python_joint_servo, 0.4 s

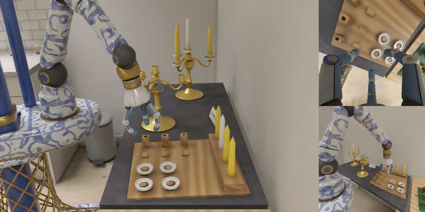R joints 40 17 -17 118 16 36 44, 326 -345 163, 17 -11 -98, -38 -93 4, 66, tips 0 -41 146, 36 21 146, -36 20 146. Torso joints 536. Base. Camera 74 -1270 653, 29 87 -40, 94 -34 -6
arm.servo_j([0.698, 0.302, -0.298, 2.051, 0.287, 0.633, 0.761])
arm.gripper.move(0.066)
arm.move_thumb(0.000, -0.041, 0.146)
arm.move_index(0.036, 0.021, 0.146)
arm.move_middle(-0.036, 0.020, 0.146)
torso.move(0.536)
base.move(0.000, 0.000, 0.000)

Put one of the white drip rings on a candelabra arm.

arm.servo_j([0.787, 0.624, -0.300, 1.841, 0.255, 0.729, 0.848])
arm.move_index(0.035, 0.021, 0.146)
